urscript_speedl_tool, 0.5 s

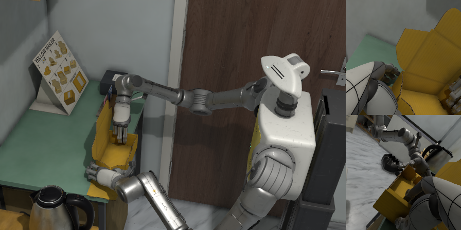R -104 1313 1631, -1 99 -11, -10 -11 -99, 7, tips 17 40 134, 26 63 135, 7 62 135, -11 46 61. L -135 1313 1447, 12 45 89, 99 -2 -12, 104, tips 7 27 125, 25 -129 124, 7 -129 125, -11 -130 121. Base. Camera 1347, 5 58 81, 100 -8 0

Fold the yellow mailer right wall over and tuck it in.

speedl(in_tool([0.000, -0.002, 0.025, 0.00, 0.00, 0.00]), a=5) # right
rq_move(255) # right
set_thumb([0.000, 0.002, 0.000]) # right
set_index([0.000, 0.000, 0.000]) # right
set_middle([-0.001, -0.002, -0.001]) # right
set_ring([0.000, 0.000, 0.000]) # right
speedl(in_tool([0.001, 0.001, -0.001, 0.00, 0.00, 0.00]), a=5) # left
rq_move(1) # left
set_thumb([0.000, 0.000, 0.000]) # left
set_index([0.000, 0.000, 0.000]) # left
set_middle([0.000, 0.000, 0.000]) # left
set_ring([0.000, 0.000, 0.000]) # left
set_base([0.000, 0.000, 0.000])
